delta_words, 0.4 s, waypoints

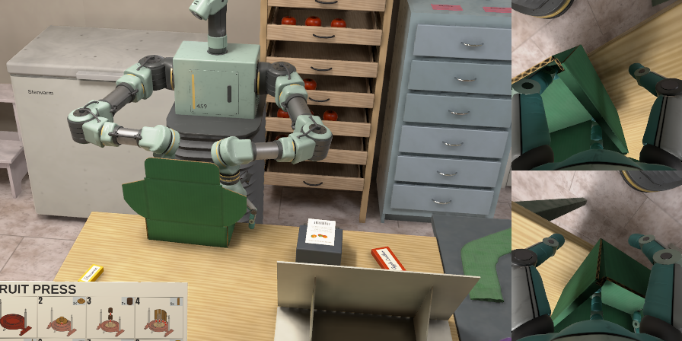R -258 1123 1627, -6 100 -5, 99 5 -10, 104, tips 0 -60 147, 51 30 147, -53 31 146. L -53 1116 1560, 3 100 -1, 100 -3 -8, 103, tips 0 60 147, 49 -30 147, -52 -31 147. Base. Camera 1938, 1 51 86, 100 -2 0

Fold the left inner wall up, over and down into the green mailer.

R left 1 down 14 away 6 tipaway 4 tipleft 2 close 15t500500500i500500500m520494502 L down 2 near 2 cw 1 open 2t500500500i505499500m501503500 B500500500
